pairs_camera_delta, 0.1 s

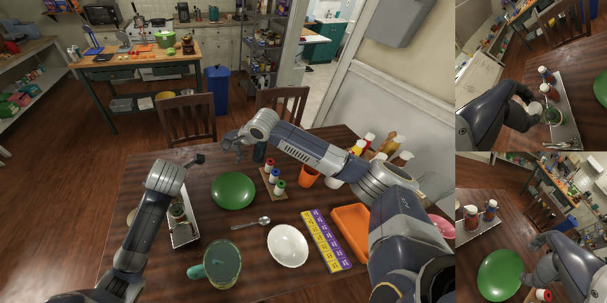R 16 15 670, 0 70 71, -58 -58 57, 55, tips 15 12 124, 24 82 126, 6 82 125, -10 40 66, -21 39 60. L -195 135 592, 1 70 71, 67 52 -52, 24, tips 16 -27 124, 24 -66 126, 6 -65 125, -10 -43 56, -22 -42 51. Base. Camera 778, 0 -70 -71

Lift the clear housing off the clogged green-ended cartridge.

R: position x=+0 y=+1 z=+0 thumb thumb_x=+0 thumb_y=+0 thumb_z=+0 index index_x=+0 index_y=+0 index_z=+0 middle middle_x=+1 middle_y=+0 middle_z=+0 ring ring_x=+0 ring_y=+0 ring_z=+0 little little_x=+1 little_y=+0 little_z=-1 | L: position x=-4 y=-22 z=-21 rotation rx=+0.4 ry=+5.0 rz=+5.5 grip=-15 thumb thumb_x=+6 thumb_y=-41 thumb_z=-20 index index_x=-3 index_y=+23 index_z=-9 middle middle_x=-1 middle_y=+21 middle_z=-10 ring ring_x=+0 ring_y=+1 ring_z=+0 little little_x=+1 little_y=+1 little_z=+1 | base forward=+0 left=+0 turn_left=+0.0
